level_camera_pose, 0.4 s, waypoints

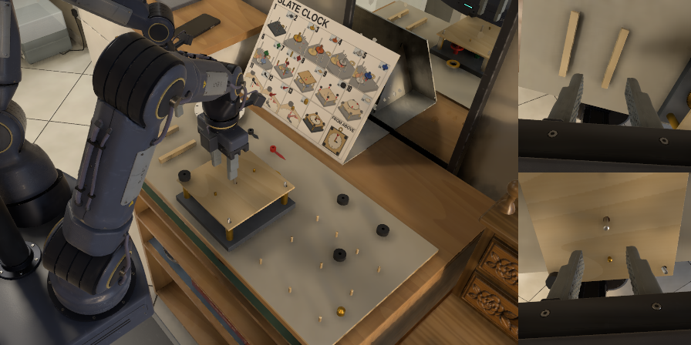R -68 770 772, 0 100 0, 65 0 -76, 44. L -208 771 977, 1 100 0, 81 -1 -59, 44. Base. Camera 914, 1 71 70, 100 -1 0
R483693443500600500565500424044 L448693494501600500581499441044 B500500500

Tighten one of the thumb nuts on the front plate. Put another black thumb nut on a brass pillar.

R509697438500600500566500425044 L454692472500600500600500494044
